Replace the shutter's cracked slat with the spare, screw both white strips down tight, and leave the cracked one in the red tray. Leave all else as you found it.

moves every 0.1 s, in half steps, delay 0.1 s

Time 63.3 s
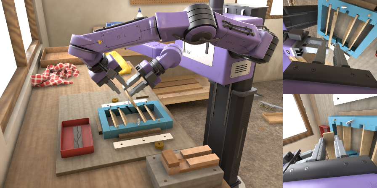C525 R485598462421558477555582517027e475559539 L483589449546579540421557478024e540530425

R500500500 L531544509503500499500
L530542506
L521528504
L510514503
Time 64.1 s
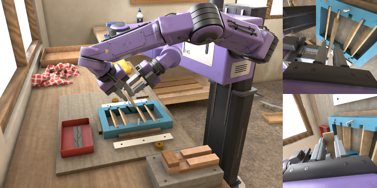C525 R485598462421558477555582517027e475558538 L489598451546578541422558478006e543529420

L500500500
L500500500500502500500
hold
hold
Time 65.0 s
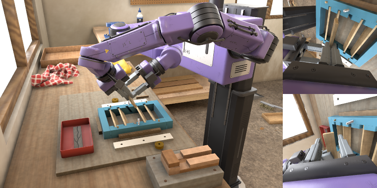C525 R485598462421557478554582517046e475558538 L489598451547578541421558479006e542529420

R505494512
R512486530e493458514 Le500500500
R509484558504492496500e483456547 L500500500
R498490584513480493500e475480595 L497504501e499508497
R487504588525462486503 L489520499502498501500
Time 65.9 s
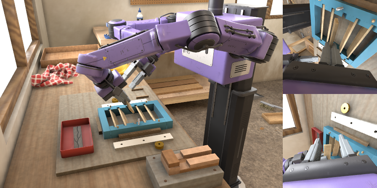C525 R484598480438572469554568550049e470558566 L485604450545578544421558478006e540535420

R494526535557408466500e513508569 L511532501
R493524537557406466500e509504540
R491524540557406466500e504498511
R491522540555410467500e498496490 L500500500
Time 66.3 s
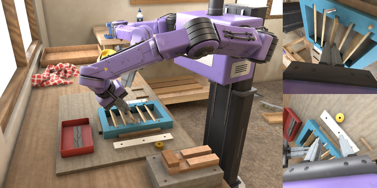C525 R482603486472592473524534591049e472561580 L486611450543578545421557478006e540538419

R492518538550420471500e495496475
R494512530538438477500
R496506518522464487500
hold
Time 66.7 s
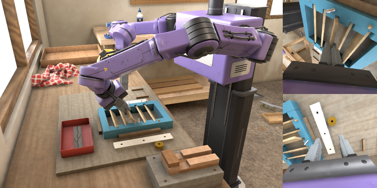C525 R480606493497600496479504598049e471560578 L486611450544578545421557478006e540538419

R501502503503496499500
hold
hold
R501500498
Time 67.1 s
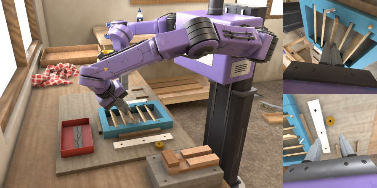C525 R480607494500600500472500596049e471560577 L486611451544578545421557477006e540538419

L499500502502500501500
L501502503502498501500
L503506504
L506508501502498501500
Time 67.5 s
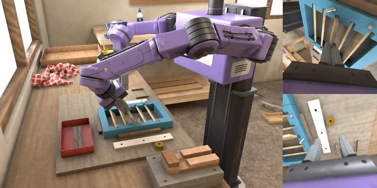C525 R480607493500600500472500596049e471560577 L486611451543578546421557477006e540538419

L506508501
L504508500502500501500
L504506497502502501500
L503506495502504501500
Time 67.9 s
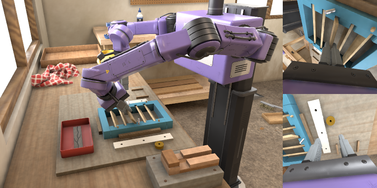C525 R480607493500600500472500596049e471560577 L487613451543577547421557478006e541538418

L502504496
L503504499
L504506500498502499500
L504506500496502498500
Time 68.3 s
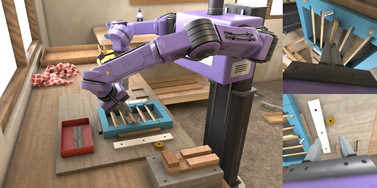C525 R480607493500600500472500596049e471560577 L487614451543577547420557479006e541538418

L502506501
L502506501496498500500
L502508501
L505510503497500501500
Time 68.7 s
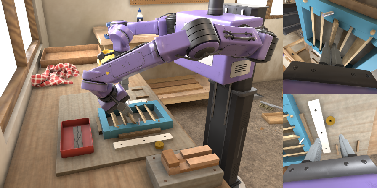C525 R480607493500600500472500596049e471560577 L488615451544578545421557478006e540538418

L505510503496502498500
L507510504
L507510504496502498500
L509512504496502500500
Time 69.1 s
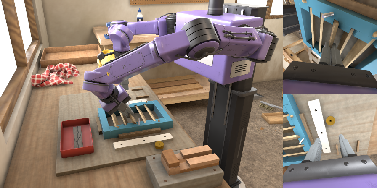C525 R480607493500600500472500596049e471560577 L489617451545578543421557478006e540538419

L510512503496504500500
L508510502
L508510502
L508510502
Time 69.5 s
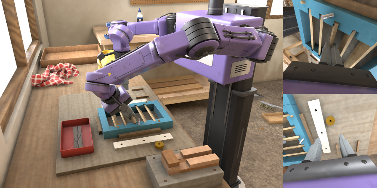C525 R480607493500600500472500596049e471560577 L491619452545579541421557478006e540538419

L508510502
L505508503
L505508503
hold
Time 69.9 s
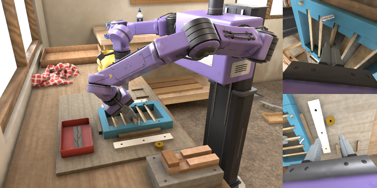C525 R480607493500600500472500596049e471560577 L492621452545579541421557478006e540538419

hold
L500502500500500500510
L500502500500498500509
hold
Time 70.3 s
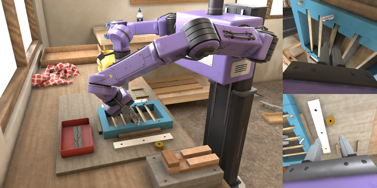C525 R480607493500600500472500596049e471560577 L492621452546579540421557478016e540538419

hold
L500498500
R500500500 L495488497
R501504498 L482472496
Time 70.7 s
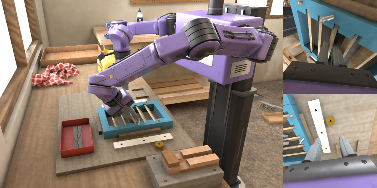C525 R480607493500600500472500596049e471560577 L492621452545579541421557477015e540538418

R500508496 L470452492
R502512492 L462436490500498500500
R503514490 L469428482491480500500
R504516488 L482426469479456503533
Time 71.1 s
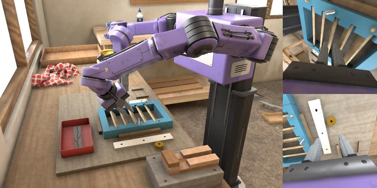C525 R480608492500600500472500596049e471560576 L487612451545579541421557476015e539537420

R504518488 L504442448464430504500
R507520486 L526470430454412506500
R507522486 L540494419450400506500
R505524485 L547504414448396505500
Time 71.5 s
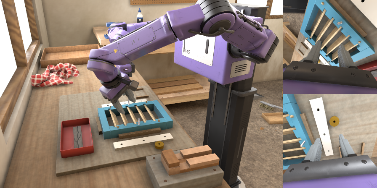C525 R481612490500600500472500596049e471562574 L488604441526589537440545434048e548522417

R503522486 L547506410447394507500e578404519
R502520487 L550506409447394507500
R503516490 L547522416452404507500
R503514490 L540548428460418504500
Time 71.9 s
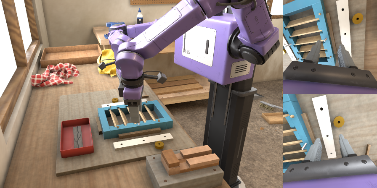C525 R482616488500600500472500596049e471564571 L497605426504599516495516401048e562505419

R502512492 L528566449472444502500
R501510494 L513570473484470501500
R500506496 L504552491
L503528499
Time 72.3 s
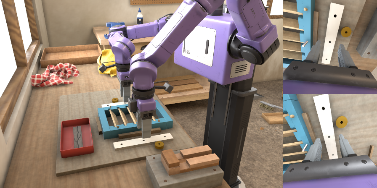C525 R482618486500600500472500596049e471565570 L501617417500600500527500404048e559501428

hold
hold
hold
R500502500 L497502501
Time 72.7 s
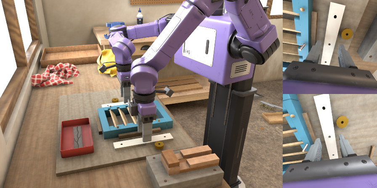C525 R482618486500600500472500596049e471565569 L502618418500600500527500404048e558502428

R498512499 L497512501
R498526499e504520502 L497524501
R496534500e505526498 L500534500
R498534499 L498534499
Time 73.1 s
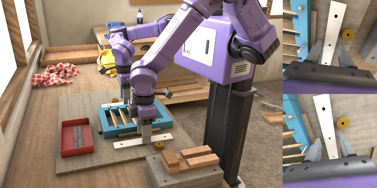C525 R482621486500600500472500596049e471567569 L501621418500600500527500404048e557503428

R498524499 L500524500
hold
hold
R500500500500502500473 L500500500500500500474
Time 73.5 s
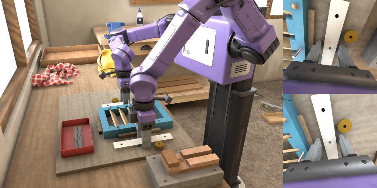C525 R481625486500600500472500596049e472570569 L501625418500600500527500404048e555505427

L500500500
hold
hold
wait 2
R500478500 L500478500
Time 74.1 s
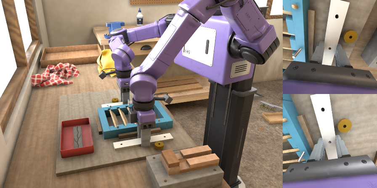C525 R481625486500600500473500596033e472570569 L501625418500600500527500404032e555505427

R500452500 L499452502
R503416495e491454491 L499416506
R508398484e490442479 L497398519
R520414452500498500500e493452443 L489414553
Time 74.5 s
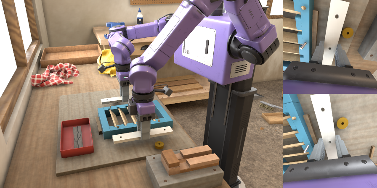C525 R481615485500600500473500596033e471565569 L501615418500600500527500404032e558502429

R528450422e497466416 L481450582
R527490419e504494412 L481492582
R519512440 L484514559
R509516469 L491516531
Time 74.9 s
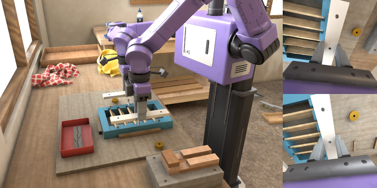C525 R486607474500600501472499596033e470559557 L498607430500600499527499404032e561496436

hold
R502502496
hold
hold
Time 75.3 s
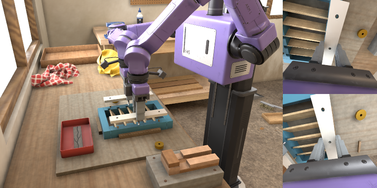C525 R487609471500600500472500596033e471560553 L497609433500600500527500404032e559497438

hold
R500504500 L500502500
R500508500 L500504500
R500510500 L500508500
R500512500 L501510498
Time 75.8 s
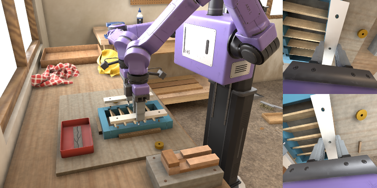C525 R487609471500600500472500596033e471561553 L497609433500600500527500404032e559497438

R500512500 L500514500
R500514500 L502514501
R500514500 L502516501
R500514500 L500514500
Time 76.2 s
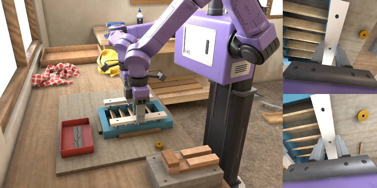C525 R487612471500600500472500596033e471562553 L497612433500600500527500404032e558498438

R500512500 L500512500
R500512500 L500512500
R500514500 L500512500
R502514501 L500514500
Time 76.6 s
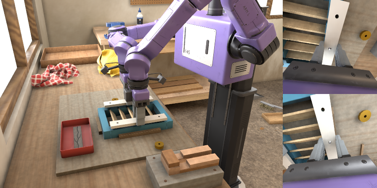C525 R487614471500600500472500596033e471563553 L497614433500600500527500404032e556500437

R502512501 L500512500
R500510500500500500514 L500510500500498500514
R500508500
L500504500
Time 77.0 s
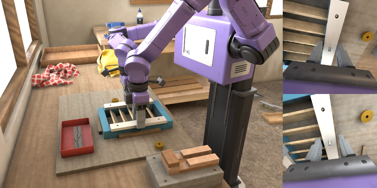C525 R487617471500600500472500596047e472564554 L497616433500600500528500404046e555500437

hold
hold
hold
R500476500e499492497 L502478501
R498456504e497478501 L504456497
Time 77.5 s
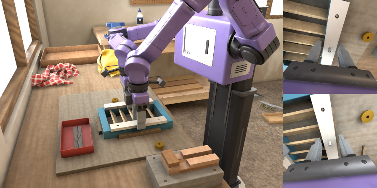C525 R487617471500600500472500596047e472564554 L497616433500600500528500404046e555501437

R487442518e495468515 L514444480
R472448542e493470541 L532450458500502500500
R449466571e494484575 L553470426
R431490593e499502596 L565490405
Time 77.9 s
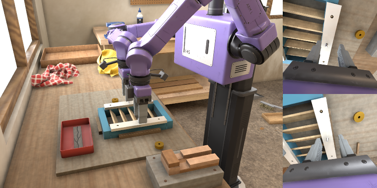C525 R484608474500600500472500596047e471560557 L500609430500600500528500404046e561496436

R427518597e506520599 L569520403
R434542588 L563542415
R457556559502502501500 L541556445
R479558528 L520556474
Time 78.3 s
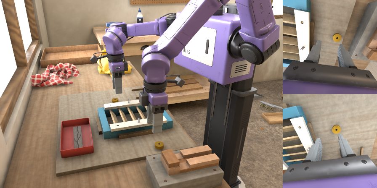C525 R472610490500600499472501596047e471562573 L511610414500600500527501404046e569495427

R495540506 L505540494
R500520500 L500520500
hold
hold
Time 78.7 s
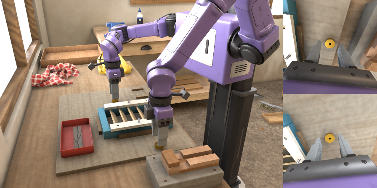C525 R469617493500600500473500596047e472566577 L513618411500600500527500404046e566498424

hold
R500514500 L500514500
R500528500 L501526498
R503536499 L503536499
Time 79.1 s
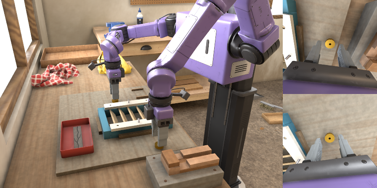C525 R470618493499600500473500596047e472566577 L514618411500600500527500404046e565498424

R503534499e504524500 L500532500
R503524499 L502522501
L500510500
hold
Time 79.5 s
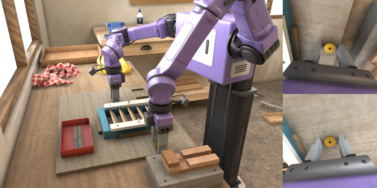C525 R470624493500600500473500596047e473569577 L514624411500600500527500404046e562501423

R500500500500500500473 L502500501500502500473
hold
L500500500
hold
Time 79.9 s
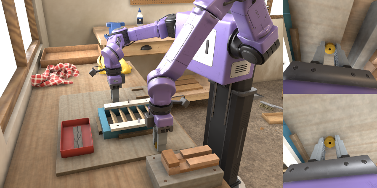C525 R470624493500600500473500596027e473570577 L514624411500600500526500404027e562502423

hold
R500500500500500500492 L500500500500500500492
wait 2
R500478500 L500478500
R500454500 L499454502
R505418494 L495420506500498500500
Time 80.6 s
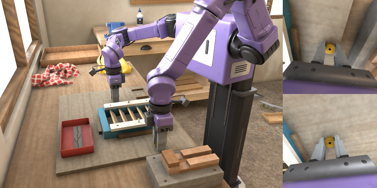C525 R470623493500600500473500596027e473569577 L514622411500600500526500404027e563501423

R515402483500498500500e489452481 L487402521
R537416453500494500500e487458449 L467416548500496500500
R555448425500492500500e489472419 L445448578500494500500
R568476404501492498500e494484396 L432478596501492498500
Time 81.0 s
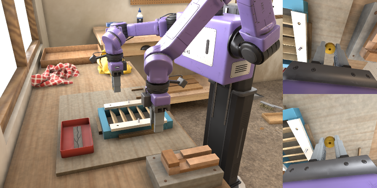C525 R474608488500600500471500596027e471562573 L510607416500600500528500404027e569494428

R569492403500492500500e500490397 L429494597501492498500
R555506425e504500420 L445508578502494501500
R538518452497496501500 L465518552
R518518478498498499500 L485516526501498503500
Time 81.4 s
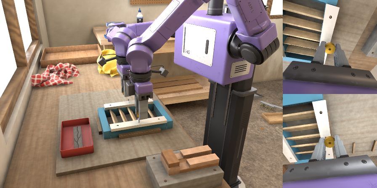C525 R485607473499600501467499595027e471559556 L499607431501600500532500405027e561495438

L493510510
hold
hold
hold
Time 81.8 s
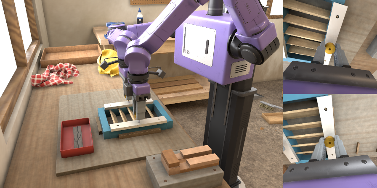C525 R486609471500600500467500594027e471561553 L497609433500600500533500406027e559497439

L503498499500498500500
R501502498500492500500 L500500500500492500500
R501506498500484500500 L500504500500484500500
R501506498500472500500 L500506500500472500500
R500506500500462500500 L502504501500462500500
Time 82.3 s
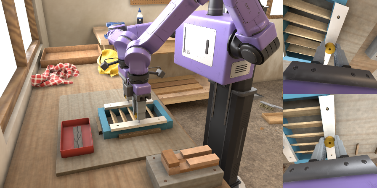C525 R487609471500600500459500591027e471562553 L497609433500600500541500409027e558497440

R500504500500456500500e503522499 L502502501500454500500
R500502500499454502500 L500502500498454499500
R500502500499454502500 L500504500500454500500
R500504500500454500500 L500506500500454500500
